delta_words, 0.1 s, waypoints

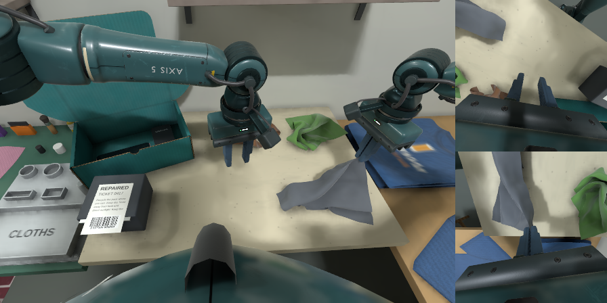R 318 391 341, 0 100 0, -30 0 96, 2. L 21 371 314, -1 100 0, -96 -1 -29, 30. Base. Head -3 48. Camera 498, 0 74 67, 100 0 0

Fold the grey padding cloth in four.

R up 1 near 1 tipaway 0 L right 20 down 10 near 5 ccw 17 B500500500 E500498
